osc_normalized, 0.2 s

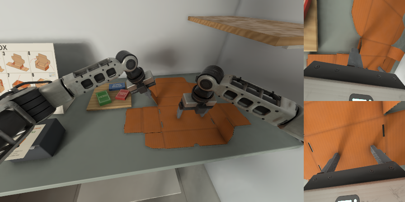R 496 -125 17, 22 4 -98, 18 -98 0, 96. L 569 63 52, 28 -34 -90, 18 -90 40, 0. Base. Head 6 40. Camera 123 9 393, 76 7 -64, 10 -100 0

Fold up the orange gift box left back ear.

[0.000, 0.000, 0.000, 0.000, 0.000, 0.000, -0.75, 0.031, -0.156, -0.010, -0.004, 0.001, 0.002, 1.00, 0.000, 0.000, 0.000, 0.000, 0.000]
